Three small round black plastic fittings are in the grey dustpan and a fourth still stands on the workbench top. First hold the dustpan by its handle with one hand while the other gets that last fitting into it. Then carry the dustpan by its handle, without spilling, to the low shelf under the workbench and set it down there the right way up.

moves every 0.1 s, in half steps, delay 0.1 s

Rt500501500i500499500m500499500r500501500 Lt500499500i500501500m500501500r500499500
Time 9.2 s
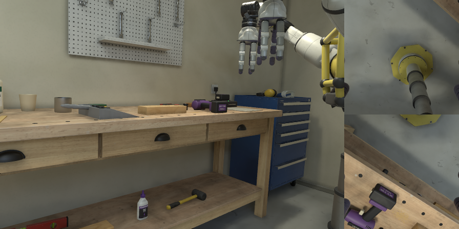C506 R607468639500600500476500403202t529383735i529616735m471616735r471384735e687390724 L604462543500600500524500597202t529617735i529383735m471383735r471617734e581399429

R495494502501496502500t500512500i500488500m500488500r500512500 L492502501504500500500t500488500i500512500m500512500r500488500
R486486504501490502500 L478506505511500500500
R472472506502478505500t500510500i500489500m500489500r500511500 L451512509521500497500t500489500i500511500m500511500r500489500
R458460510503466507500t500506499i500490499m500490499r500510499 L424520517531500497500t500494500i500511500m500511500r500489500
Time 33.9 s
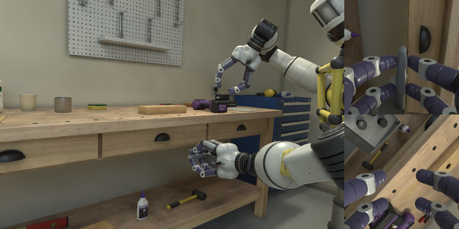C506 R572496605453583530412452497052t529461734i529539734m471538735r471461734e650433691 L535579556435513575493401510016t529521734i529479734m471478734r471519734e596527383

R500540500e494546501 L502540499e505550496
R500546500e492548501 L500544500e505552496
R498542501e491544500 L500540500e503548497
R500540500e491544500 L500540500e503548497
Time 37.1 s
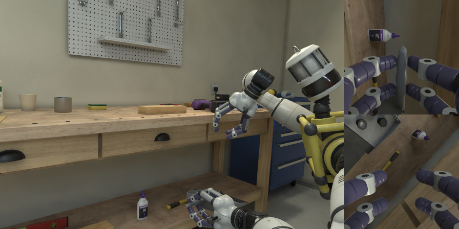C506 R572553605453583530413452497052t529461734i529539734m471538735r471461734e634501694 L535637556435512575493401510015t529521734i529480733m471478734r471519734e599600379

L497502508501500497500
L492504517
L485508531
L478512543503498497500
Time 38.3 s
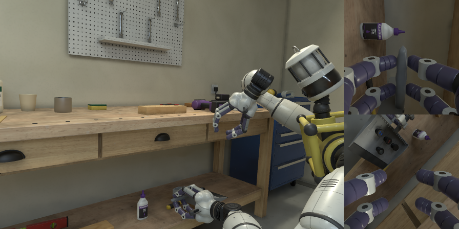C506 R572553605453583530412452497052t529461734i529539734m471538735r471461734e634501694 L515648596432512573493401510015t529521734i529480733m471478734r471519734e579626417

L459522602i499527488m499534484r499471487
L461522603i499527488m499534484r499471487
L461522603501498497500i499527488m499534484r499471487e468520609
L464518604i499527488m499534484r499471487e471516610
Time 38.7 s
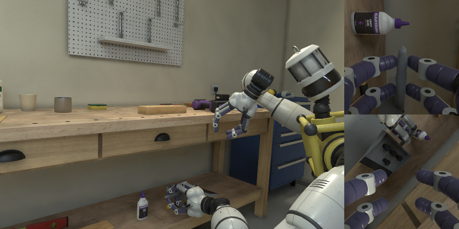C506 R572553605453583530412452497052t529461734i529539734m471538735r471461734e634502694 L506653617431513571492401510015t530521734i529480733m471478734r471519734e572632440

L465516606502496495500i499527488m499534484r499471487e479516613
L466516605i499527488m499534484r499471487e485514612
L469516606i499527488m499534484r499471487e490512612
L472518607501498497500i499527488m499534484r499471487e494510613
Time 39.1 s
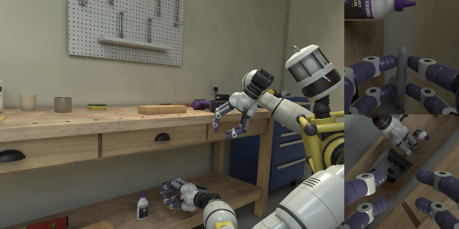C506 R572553605453583530412452497052t529461734i529539734m471538735r471461734e634501694 L499656640430513570491401510015t530521734i529480733m471478734r471519734e568636464

L473516609501498497500i499527488m499534484r499471487e498506617
L474512606i499527488m499534484r499471487e502502616
L474512606500498496500i499527489m499534484r499471487e506498616
L475514606
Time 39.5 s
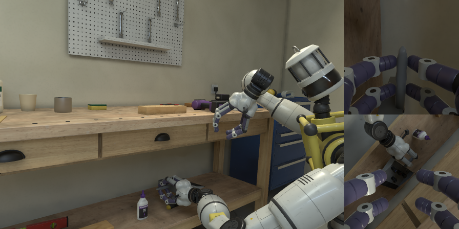C506 R572553605453583530412452497052t529461734i529539734m471538735r471461734e634501694 L493659660429513569492401510015t530521734i529480733m471478734r471519734e568637482

L477512609
L478514602
L479514595500498496500
L480512586
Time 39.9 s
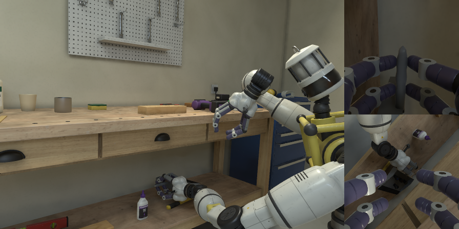C506 R572553605453583530412452497052t529461734i529539734m471538735r471461734e634502694 L487663685429513569491401510015t530521734i529480733m471478734r471519734e573635513

L484508575503496497500
L485514568500498496500
L491524548494500496500
L493532527488500497500
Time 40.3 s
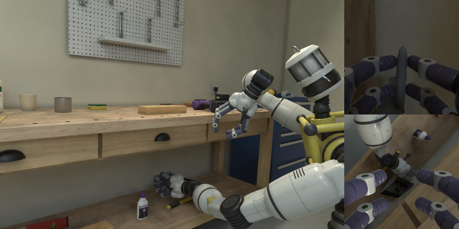C506 R572553605453583530412452497052t529461734i529539734m471538735r471461734e634502694 L484667699428515568491401512015t530521734i529480733m471478734r471519734e579631532

L499538512484500494500
L499538503484500490500
L497532499484500485500
L498526501485498482500
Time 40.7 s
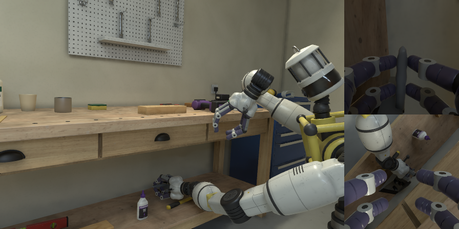C506 R572553605453583530412452497052t529461734i529539734m471538735r471461734e634502694 L484675701429525566488404524016t530520734i529479734m471478734r471519734e579627536

L498524501485498481500
L498524501485498481500i499529488m499534484r499471487
L498516501485498482500i499531486m499535483r499472488
L501510502487500486500t500481492i499533485m499536482r499473489
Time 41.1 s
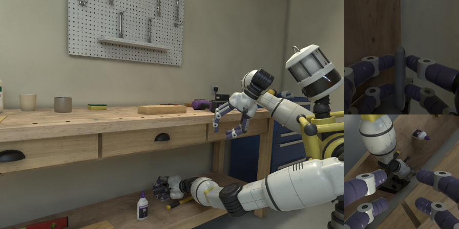C506 R572553605453583530412452497052t529461734i529539734m471538735r471461734e634502694 L484680701432537563478408531016t530518732i529476736m471475736r471517733e578621539

Lt500482493i499533485m499537482r499474490
Lt500483493i499533484m499538481r499475490
L500508500
hold
L500508500492500497500t500487496i499526489m499529487r499481494
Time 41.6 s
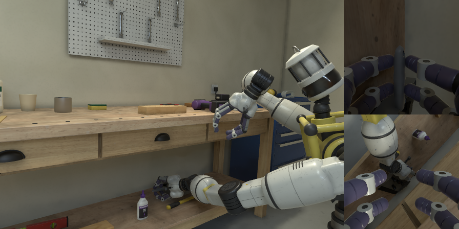C506 R572553605453583530413452497052t529461734i529539734m471538735r471461734e634502694 L484680701432540562476409533016t530517732i529475736m471475736r471517732e577620540

Lt500496499i500509497m500510497r500493499
L498506501493500494500t500501500i500499500m500499500r500501500
L497504499492500493500t500504500i500498499m500497499r500503500
L497502499491498491500t500506500i500496499m500496499r500505500
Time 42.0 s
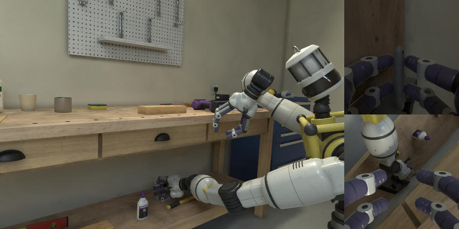C506 R572553605453583530413452497052t529461734i529539734m471538735r471461734e634502694 L484680701432541561476409534019t530517732i529473737m471473737r471518733e577619541

L499502498489498490500t500513501i500491498m500490498r500513501
L499500498489498490500t500515502i500493499m500490498r500515501
L501500497488500488500t500510502i500497499m500489498
L502500499488500488500t500502502r500504501
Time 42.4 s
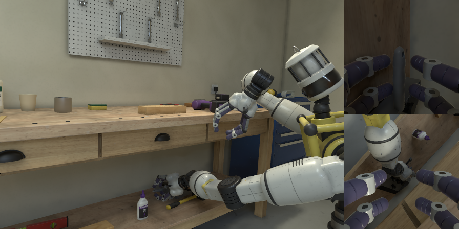C506 R572553605453583530413452497052t529461734i529539734m471538735r471461734e634502694 L484680701435549558469413540042t530533734i529465735m471471734r471532734e576613544

L500500500489498490500t500498501i500502500m500491501
L502500499489498490500m500492501r500498500
L505498496i500501500m500493502
L506498493m500493502r500499500
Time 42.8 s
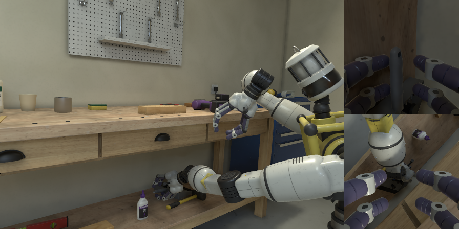C506 R572553605453583530412452497052t529461734i529539734m471538735r471461734e634502694 L484680700438558553463419545040t530533735i529467735m471466733r471534734e576609547

L512498488m500496502
L518496481m500498501
L527490472m500499501
L535484466m500502500
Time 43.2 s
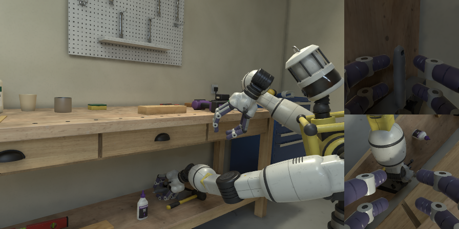C506 R572553605453583530413452496052t529461734i529539734m471538735r471461734e634502694 L488680697438559552462420546040t530532735i529467735m471462735r471533735e572611540

L544470456m500505500
L551460448
L558454443
L561456441
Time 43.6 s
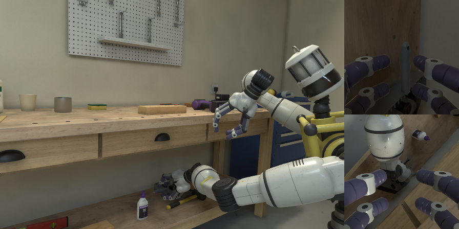C506 R572553605453583530413451496052t529461734i529539734m471538735r471461734e634502694 L498673687438558553463419545040t530532735i529467735m471466735r471533735e565613524

L560462440
L560466440
L558472443
L550476451
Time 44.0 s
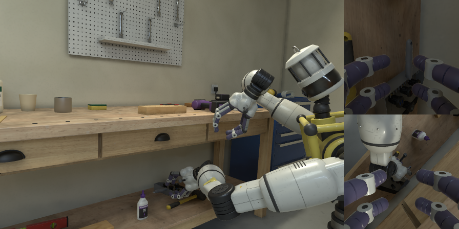C506 R572553605453583530413451496052t529461734i529539734m471538735r471461734e634502694 L511665674438558553463419545040t530532735i529467735m471467735r471533735e560614510

L535482466497500499500
L520488480
L509494491
hold
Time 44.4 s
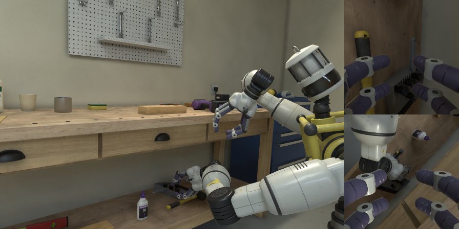C506 R572553605453583530413452497052t529461734i529539734m471538735r471461734e634502694 L518662668438558553463419546040t530532735i529467735m471467735r471533735e559615505

hold
hold
hold
hold
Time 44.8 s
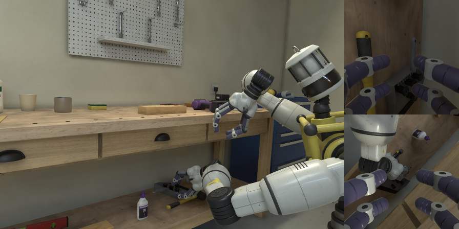C506 R572553605453583530413452497052t529461734i529539734m471538735r471461734e634502694 L518662667438559553463419546040t530532735i529467735m471467735r471533735e559614506

hold
hold
hold
hold
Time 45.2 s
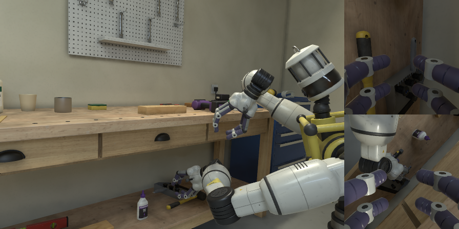C506 R572553605453583530413452497052t529461734i529539734m471538735r471461734e634502694 L518662667438559553463420546040t530532735i529467735m471467735r471533735e559614506

hold
hold
